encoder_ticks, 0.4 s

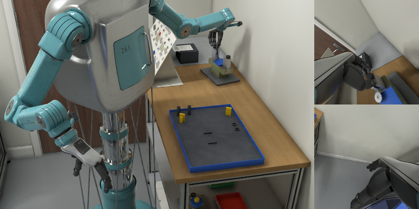R joints -22 29 46 124 53 -83 -15, 287 -482 1093, 0 0 -100, 100 0 0, 96, tips 15 -12 123, 21 106 124, 4 106 125. L joints 9 43 53 54 -20 -90 83, 124 784 1010, 0 1 -100, 82 -57 0, 26, tips 15 -27 124, 24 -67 125, 6 -68 125. Torso joints 513. Base. Camera 910 -1150 1888, -44 73 -52, 86 51 -1
1795,2377,2571,3455,2650,1103,1878,96,15,-12,123,21,106,124,4,106,125,2154,2535,2648,2659,1823,1028,2994,26,15,-27,124,24,-67,125,6,-68,125,513,0,0,2048

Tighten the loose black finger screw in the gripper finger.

1794,2377,2572,3455,2650,1103,1878,96,15,-12,123,21,106,124,4,106,125,2066,2495,2678,2773,1889,1078,2858,2,15,-36,123,23,-60,125,6,-61,125,513,0,0,2048
